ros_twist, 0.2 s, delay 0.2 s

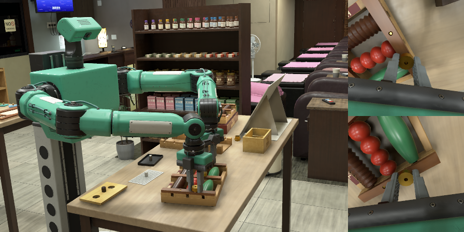R 746 -143 61, 0 1 -100, 100 -2 0, 25. L 661 91 60, 0 0 -100, 31 95 0, 25. Base. Camera 1423 -1167 608, -57 78 -24, 81 58 -5

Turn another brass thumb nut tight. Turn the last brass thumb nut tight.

right_twist: {linear: {x: -0.003, y: -0.004, z: 0.000}, angular: {x: 0.03, y: -0.02, z: -0.75}}
right_gripper: {position: 0.000}
left_twist: {linear: {x: 0.000, y: 0.002, z: 0.000}, angular: {x: 0.00, y: 0.00, z: -0.79}}
left_gripper: {position: 0.000}
cmd_vel: {linear: {x: 0.000, y: 0.000}, angular: {z: 0.00}}
